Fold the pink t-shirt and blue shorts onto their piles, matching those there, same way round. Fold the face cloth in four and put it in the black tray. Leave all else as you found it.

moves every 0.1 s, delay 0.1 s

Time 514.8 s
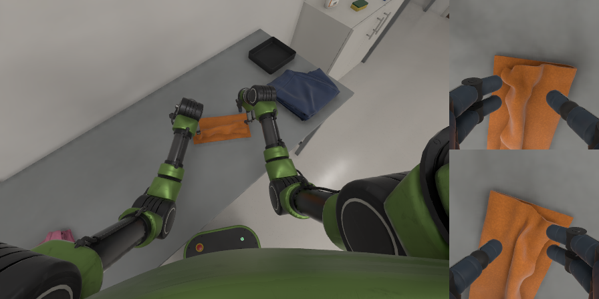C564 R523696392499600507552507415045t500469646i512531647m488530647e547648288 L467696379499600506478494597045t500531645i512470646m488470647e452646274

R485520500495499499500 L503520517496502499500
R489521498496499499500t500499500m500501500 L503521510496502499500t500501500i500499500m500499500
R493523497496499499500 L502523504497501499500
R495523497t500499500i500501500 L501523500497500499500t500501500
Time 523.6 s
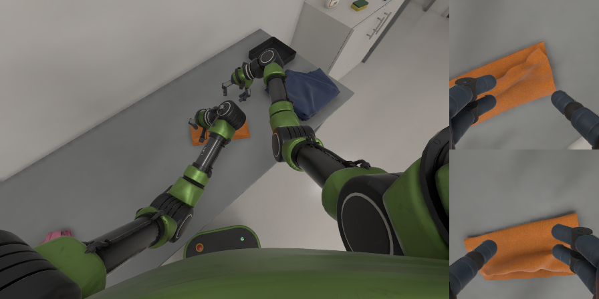C564 R511684410473596506596527494056t500463645i512536647m488536647e548630319 L480684365484596523406478526056t500537645i512464647m488464647e463645272

R499500497 L498500498 B501497502
R499500497500501500500 L498499498 B501497502
R499499496 L498499497 B501497502
R498498496 L497499496501501500500 B501496502
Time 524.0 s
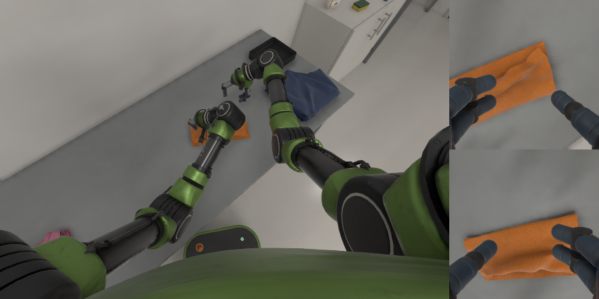C564 R511684409473596506596528493056t500463645i512536647m488536647e548630318 L479685364484596523406478526056t500537645i512464647m488464647e463645271

R498498496 L497499496 B502495503
R498499495500501500500 L498499496 B502495503
R499500495 L498499497500501500500 B502495503
R498499495 L497500496 B502494503
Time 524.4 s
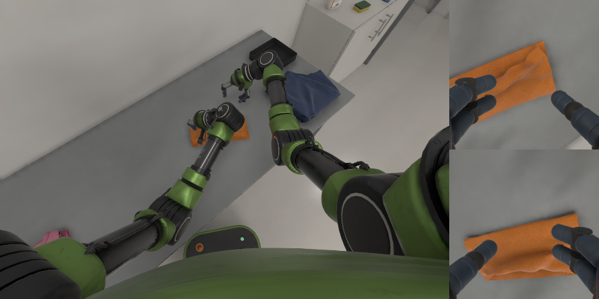C564 R510684408473596506596528492056t500463645i512536647m488536647e548631317 L479684363484596524406478527056t500537645i512464647m488464647e462646270

R498499494500501500500 L496499495 B502493504
R498499494 L496500495500501500500 B502493504
R498499494 L496499495 B502493505
R498498494501501500500 L496499495500501500500 B503492505
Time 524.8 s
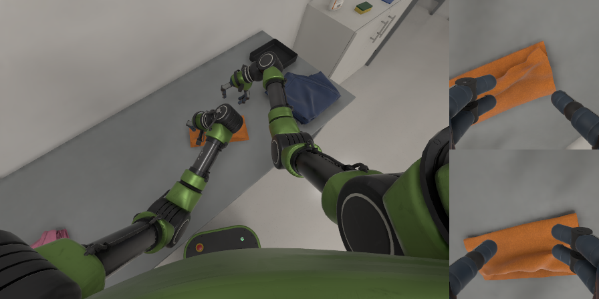C564 R510684407473596507596528491056t500463645i512536647m488536647e548633315 L478684362485596524407478528056t500537645i512464647m488464647e461646269

R497499493 L495499495500501500500 B503492505
R497500493500502500500 L495500495500502500500 B503492505
R497500493 L495500494 B503491505
R497499492 L495499494 B503490505
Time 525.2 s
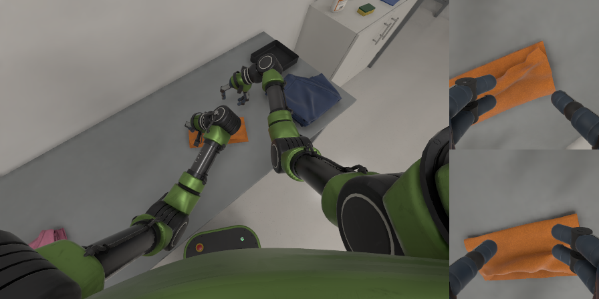C564 R509684405473596507596528490056t500463645i512536647m488536647e547635312 L476685361485596524407478530056t500537645i512464647m488464647e460647267

R497499492500501500500 L495499494500501500500 B503490506
R497499491500502500500 L495499494500502500500 B504490506
R496498492 L494500493 B504490506
R496499492500502500500 L494500493 B504489506
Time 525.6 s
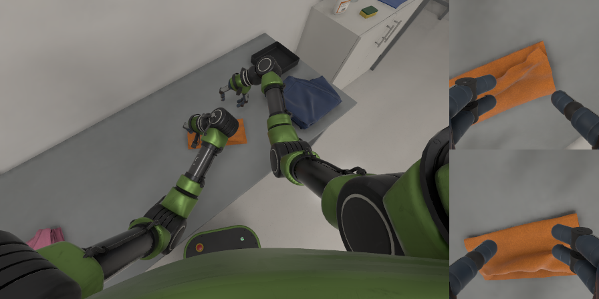C564 R508684403473596508595528488056t500463645i512536647m488536647e547637310 L475684359485596524408478531056t500537645i512464647m488464647e458648265

R496499491 L494499494500501500500 B504488507
R497499490500502500500 L494499493500502500500 B504488507
R497499491 L494500493500502500500 B504488507
R497500490500502500500 L493499492500502500500 B504488507
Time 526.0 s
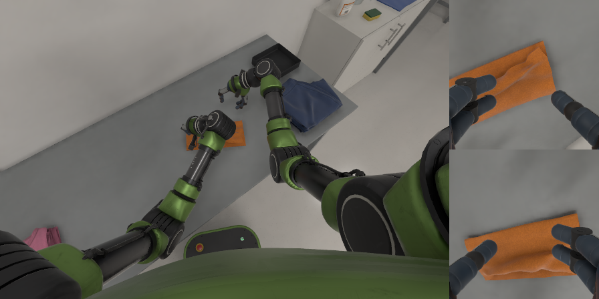C564 R507684400473596508595528486056t500463645i512536647m488536647e547639307 L473685357486596524408478533056t500537645i512464647m488464647e457649262

R496499490 L493499493500502500500 B504487508
R495499490500502500500 L492500493500502500500 B505487508
R495499490500502500500 L493500493 B505487508
R496500490500502500500 L493500493500502500500 B505487508
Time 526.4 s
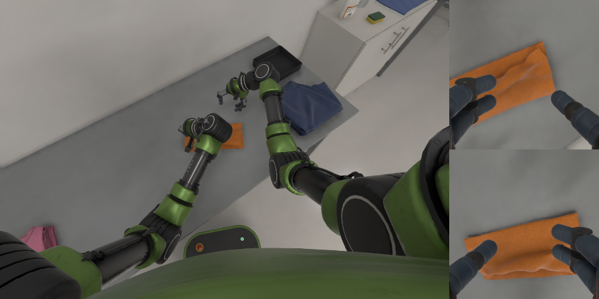C564 R506684397474596509595528484056t500463645i512536647m488536647e547641303 L470685355487596524409478535056t500537645i512464647m488464647e455650259

R495499490500502500500 L493499492500502500500 B505486508
R495499489500502500500 L492499491500502500500 B505486509
R495499489500502500500 L492499492500502500500 B505485509
R495499490500502500500 L492499492500502500500 B505485509
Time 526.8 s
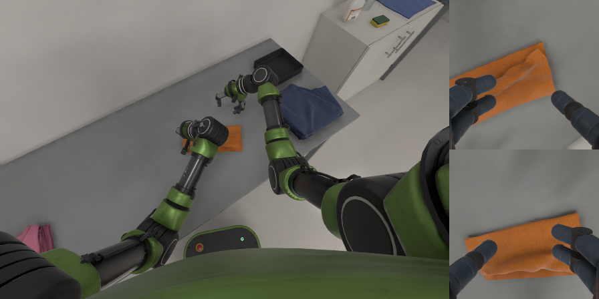C564 R504684394474596509594528482056t500463645i512536647m488536647e546643300 L468684353487596525410478537056t500537645i512464647m488464647e453651256

R495500489500502500500 L492500492500502500500 B505485509
R495499489500502500500 L492499492501502500500 B505485509
R495499489501502500500 L491500492501502500500 B505485509
R495499489500502500500 L490500492500503500500 B505484509
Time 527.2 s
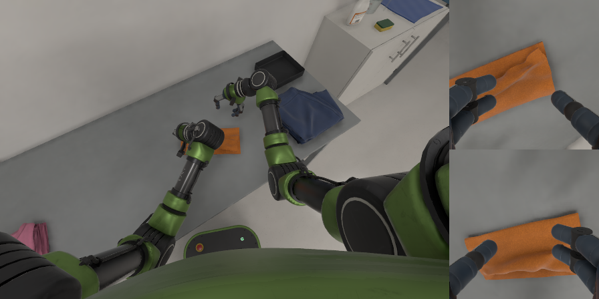C564 R503684391474596510594527480056t500463645i512536647m488536647e546645296 L465684350488596525411478539056t500537645i512464647m488464647e451652253

R494500489500503500500 L491499492 B506484509
R494499489 L491499492500503500500 B506484509
R494500489500503500500 L491499492 B506484510
R494499489 L490500492500502500500 B505484510
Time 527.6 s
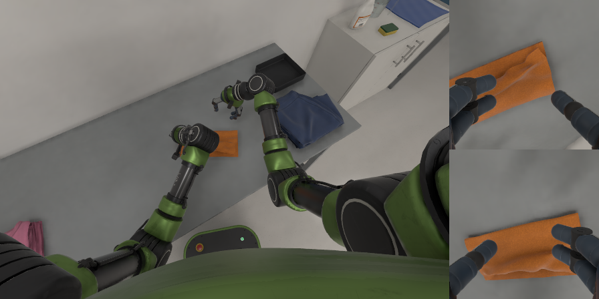C564 R501684387474596511593528476056t500463645i512536647m488536647e546647292 L462684348489596526412478543056t500537645i512464647m488464647e449653249

R494499488500502500500 L490500491500502500500 B506484510
R494499487500502500500 L491500491500503500500 B506483510
R494499488500503500500 L491499492 B506483510
R494500489 L491499492500503500500 B506483510
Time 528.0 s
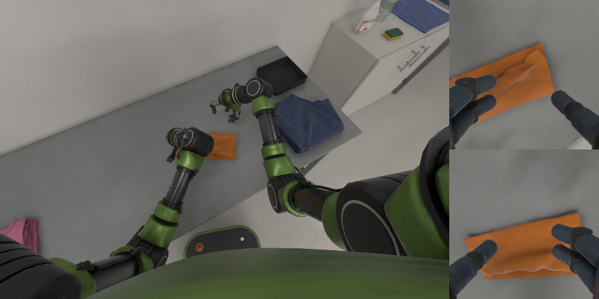C564 R499684384475596512593527474056t500463645i512536647m488536647e546648289 L459685346490596526413479545056t500537645i512464647m488464647e447653246

R494500488500503500500 L490499492 B506483510
R493499488 L490499492500503500500 B506483510
R493499488500503500500 L490500492 B506483510
R493499488 L490499492500503500500 B506483510
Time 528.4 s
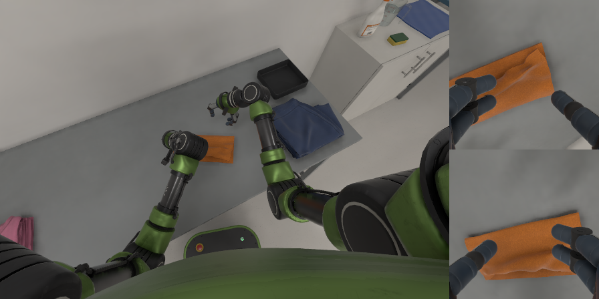C564 R497684380475596512592527471056t500463645i512536647m488536647e545649285 L456684343490596526415479547056t500537645i512464647m488464647e445654242

R493499489500503500500 L490500492 B506483510
R493499489 L490500492500502500500 B506483510
R493499489500503500500 L490499493501502500500 B506483510
R493499489 L490499493501503500500 B506483510
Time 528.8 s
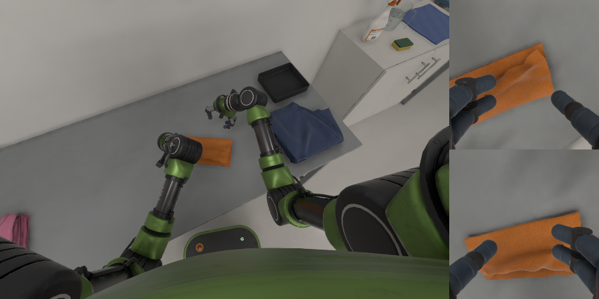C564 R494684376476596513591527469056t500463645i512536647m488536647e545650281 L452684341491596526416479550056t500537645i512464647m488464647e443654238

R493500488500503500500 L489500492500503500500 B506483510
R493500488 L489499492500503500500 B506483510
R493500489500503501500 L490500492 B505483510
R493499489 L490500493500502500500 B505483510
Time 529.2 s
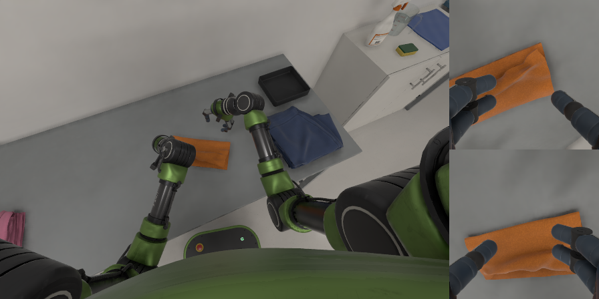C564 R492684373476596514590527466056t500463645i512536647m488536647e545651278 L449684338492596527418479553056t500537645i512464647m488464647e442654234

R493499489501502500500 L490499493500502500500 B506483510
R493499489501502500500 L490499493500503500500 B506483510
R492499490500503500500 L490500493 B506483510
R492499490500503500500 L490499494501503500500 B506484510
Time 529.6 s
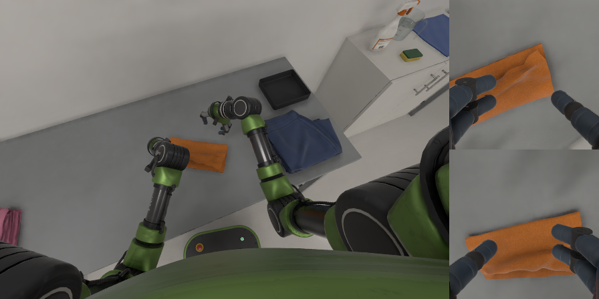C564 R489684370476596515589528464056t500463645i512536647m488536647e546652274 L445684337493596527419479555056t500537645i512464647m488464647e441654231

R493500489500503500500 L490499493 B506484510
R493500489 L489500493500503501500 B506484510
R492499489500502500500 L490500493 B506484510
R493499490500502500500 L491499494500502500500 B505484510
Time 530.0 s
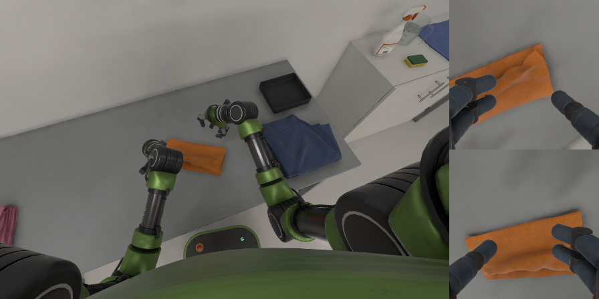C563 R487684366477596516588528461056t500463645i512536647m488536647e546652272 L442684335494596527421479557056t500537645i512464647m488464647e441653227

R493500491500503500500 L490499494500502500500 B505484509
R493499490 L490499494500503500500 B505484509
R493499490500502500500 L490499494 B506485509
R493499491500502500500 L491500494500502500500 B505485509
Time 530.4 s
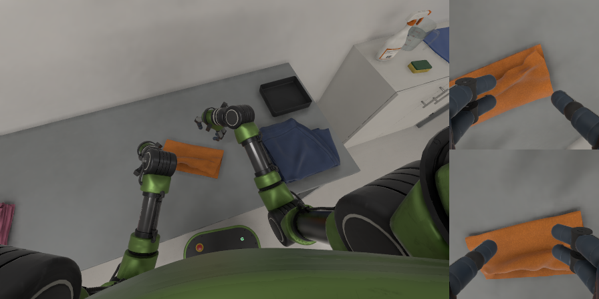C563 R484684363477596516587527458056t500463645i512536647m488536647e546653269 L438684333494596527422479560056t500537645i512464647m488464647e441653224

R492500491500502500500 L491500495501502500500 B505485509
R493500491500502500500 L491500494501502500500 B505485509
R493499491500502500500 L491499494500502500500 B505486508
R493499491500502500500 L491499495500502500500 B505486508
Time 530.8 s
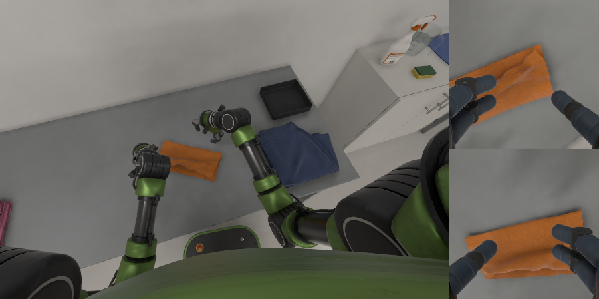C563 R482684360478596516586527456056t500463645i512536647m488536647e546653268 L435684331495596528424479561056t500537645i512464647m488464647e441652221

R494499492500502500500 L491499495500502500500 B505486508
R494500492500502500500 L491500495500502500500 B505486508
R494500492500502500500 L491500495500502500500 B505487508
R493499492500502501500 L492499496500502500500 B504487508
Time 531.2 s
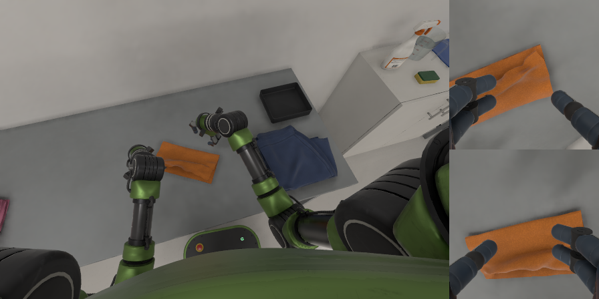C563 R479684358478596517585527454056t500463645i512536647m488536647e547653266 L432685330496596527425479563056t500537645i512464647m488464647e442652219

R493499492500502501500 L492499496500502500500 B504487508
R494499492500502500500 L493499495 B504488507
R495499493500502500500 L493500495500502501500 B504488507
R494499493 L492500496 B504488507
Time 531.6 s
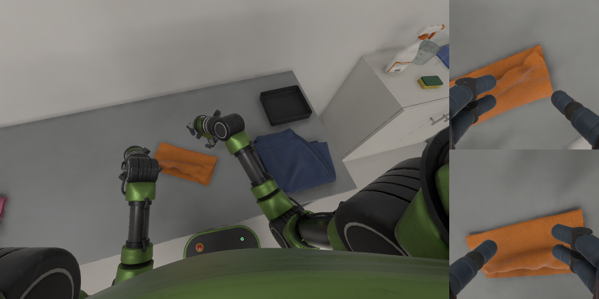C563 R477684355478596517583527452056t500463645i512536647m488536647e548653265 L429684328497596527427479565056t500537645i512464647m488464647e444652217

R494499493501502500500 L492499496500502500500 B504489507
R495500493 L493499497 B504490506
R495500494500502500500 L493499496501502500500 B504489506
R495500494 L494500496 B504489506
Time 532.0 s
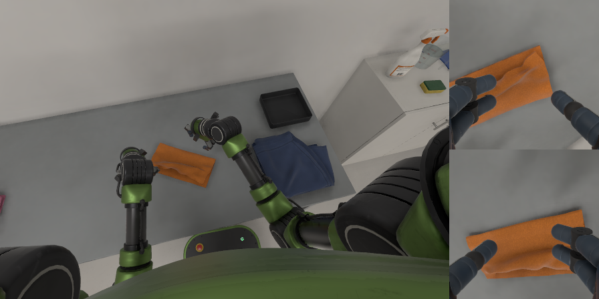C563 R475684354479596518582528450056t500463645i512536647m488536647e547653264 L426684328497596527428479566056t500537645i512464647m488464647e444651216

R495499495500501500500 L495499497 B503490506
R496499495500501500500 L495499497500501500500 B503491506
R495499494 L494499497500501500500 B503491505
R495499494500502500500 L494500496500502500500 B503492505
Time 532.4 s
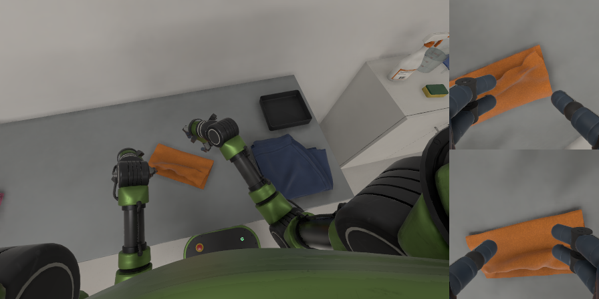C563 R473684352479596518582527449056t500463645i512536647m488536647e547653263 L424684327497596528429478567056t500537645i512464647m488464647e445651215

R496500495 L495500497 B503492505
R496499495 L495500497 B503493505
R497499496 L495499498500501500500 B502493504
R497499496500501500500 L496499498 B502493504
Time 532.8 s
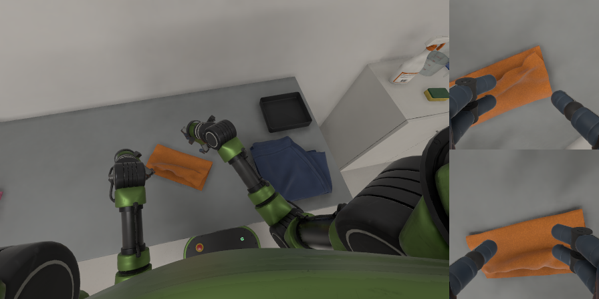C563 R472684351479596519581527448056t500463645i512536647m488536647e548653263 L422685326498596528430479568056t500537645i512464647m488464647e446651214

R497499496 L496499497500501500500 B502493504
R497500496 L497499497 B502494503
R497500497500501500500 L497500498500501500500 B502495503
R497500497 L497500498 B502496503
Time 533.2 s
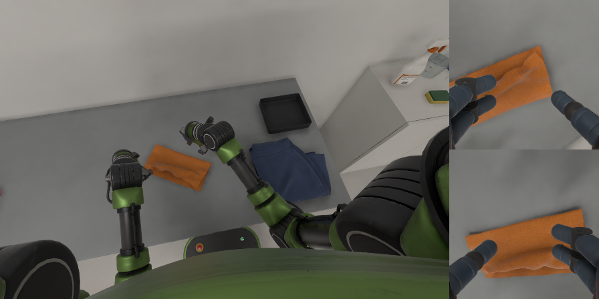C563 R470684350480596519580527447056t500463645i512536647m488536647e548654263 L421684325498596528431479569056t500537645i512464647m488464647e448651214

R497499497 L497500498 B501496503
R498499497 L497499498 B501496502
R499499497501501500500 L498499498 B501496502
R500499497 L499499499500501501500 B501497502
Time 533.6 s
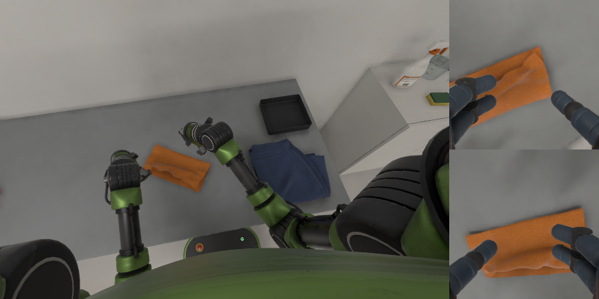C563 R470684349480596519580527446056t500463645i512536647m488536647e548654263 L420685325499596528431479570056t500537645i512464647m488464647e448651214

R499499498 L499499499 B501497501
R499499498 B501498501
L499499499
B500499501
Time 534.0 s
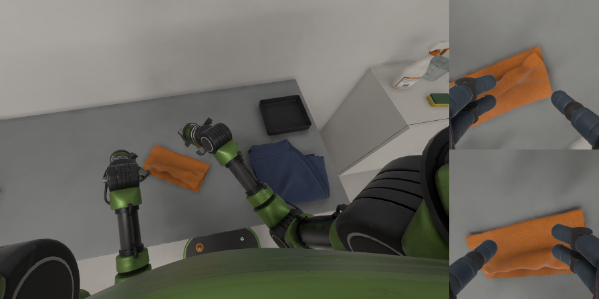C563 R469684348480596520579528446056t500463645i512536647m488536647e548654263 L419684325498596528432478570056t500537645i512464647m488464647e448651214

hold
R500499498
hold
R500500499 L500500499
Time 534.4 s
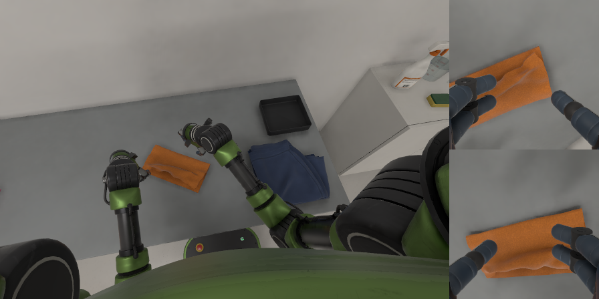C563 R469684348480596520580528446056t500463645i512536647m488536647e548654263 L419684325498596528432478570056t500537645i512464647m488464647e449651214

hold
hold
hold
R498501502498498499500 L506500498499498499500t500499500i500501500m500501500
R494502505496496499500t500501500i500499500m500499500 L513502496498496498500
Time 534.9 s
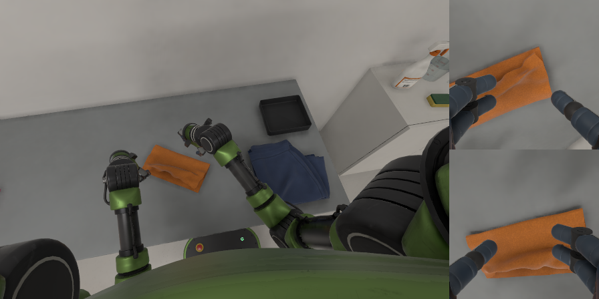C563 R469684348480596520580528446056t500463645i512536647m488536647e548654263 L419685325498596528432478570056t500537645i512464647m488464647e449651214

R489505509492493498500 L521505494496494497500t500496500i500503500m500503500
R486508511490491498500 L526508494495492497500t500499500i500501500m500501500
R483512511489490497500t500504499i500497499m500496499 L530511495494490496500i500501500m500501500
R482514510489489497500t500501500i500499500m500499500 L532514496495489496500i500501500
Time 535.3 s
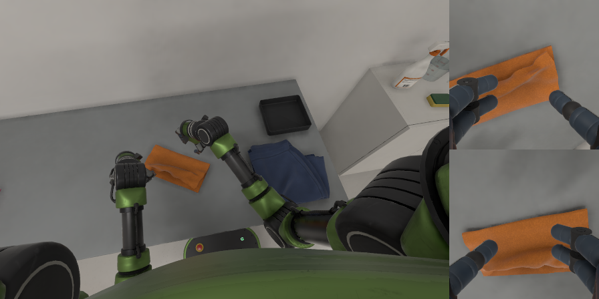C563 R466686351481598511584522450054t500464645i512535647m488536647e543653269 L425686323499597524427483567052t500534645i512465647m488466647e446651214

R481517506489489498500t500504500i500497500m500497500 L531517498496490496500
R481519502490489498500t500500501i500500501m500499500 L528519501498491496500t500499500m500501500
R482522498492490497500i500499500 L524523505499492495500i500501500
R483525495494490496500t500499500 L521526508500493495500
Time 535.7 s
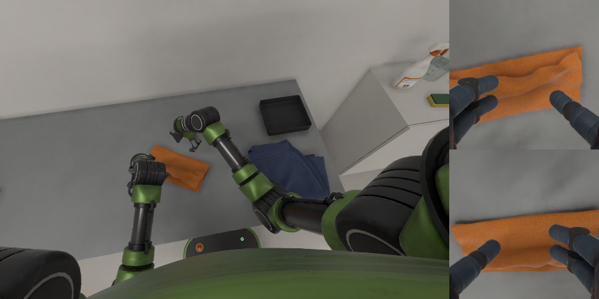C564 R459692353484599496590513459049t500467645i512533647m488533647e536650279 L435692323501598519419489558052t500535645i512466647m488466647e442651216

R484527494495491495500 L518528510500494495500i500501500m500501500
R486527494496492495500 L514527511500495496500
R488523494497494495500 L510523511500497496500
R492518494498496496500 L507518509500498497500
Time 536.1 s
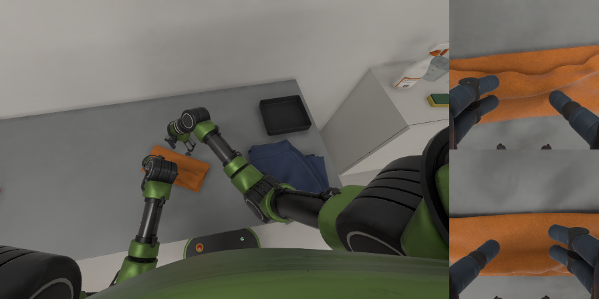C564 R454701352490599487595505468049t500466645i512533647m488533646e530646286 L442701326505598519414494551051t500534645i512467647m488467647e442652221

R496510495 L504510506
R499504497500499499500
hold
hold
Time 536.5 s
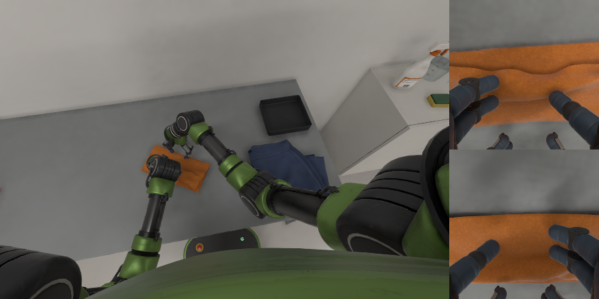C564 R451706350495599485596501472049t500466645i512533647m488533646e527645287 L443706329507598519413496550050t500534645i512467647m488467647e442653224

hold
R500499500
L501500499
L502500500
hold
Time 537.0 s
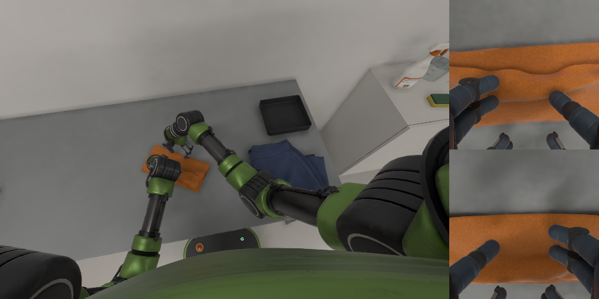C564 R451706350495599485596501472049t500466645i512533647m488533646e527645287 L443706329507598519413496550050t500534645i512467647m488467647e442653224

hold
hold
R501501499 L501501499
R500504498 L501503499
R500506498 L500505499501500500500
